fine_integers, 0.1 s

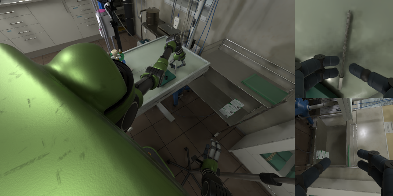R 408 -72 27, 90 40 -17, 16 7 99, 49, tips 0 -34 145, 12 33 146, -12 33 146. L 720 476 15, -1 -1 -100, 66 -75 0, 15, tips 0 17 130, 12 -16 130, -12 -16 130. Base. Head 52 57. Camera 76 57 642, 34 43 -84, 79 -62 0
40791,-7186,2704,10798,16626,14039,4930,0,-3357,14517,1151,3283,14641,-1151,3283,14641,72006,47586,1484,29329,11145,-239,1534,0,1679,12972,1152,-1560,13039,-1151,-1570,13039,0,0,0,9065,9873

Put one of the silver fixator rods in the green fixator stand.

40792,-7206,2697,10802,16624,14044,4931,0,-3383,14520,1152,3311,14642,-1151,3311,14642,71987,47507,453,29276,11270,-258,1548,0,1687,12966,1152,-1573,13031,-1151,-1582,13031,4,-14,-3,9056,9875
